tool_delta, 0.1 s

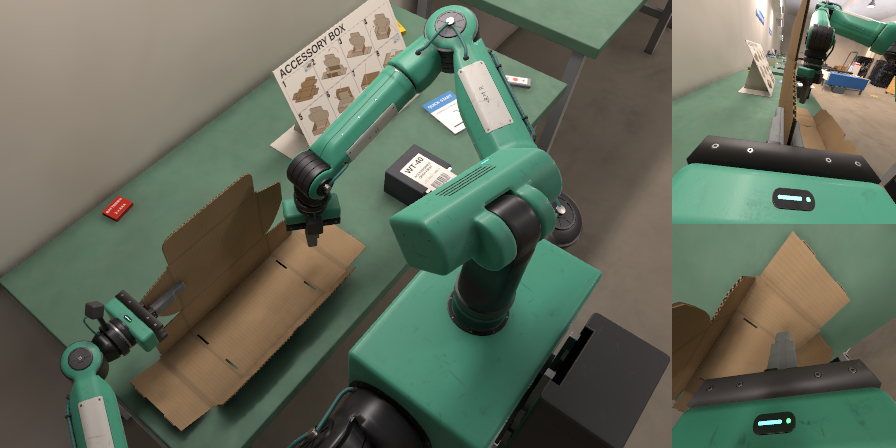R -56 1077 762, -3 100 -1, 98 3 20, 0. L -306 1001 603, 64 0 76, 76 1 -64, 3. Base. Camera 2017, 0 80 60, 100 0 0

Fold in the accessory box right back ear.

R534507509524490470500 L500500500500500500497 B500500500
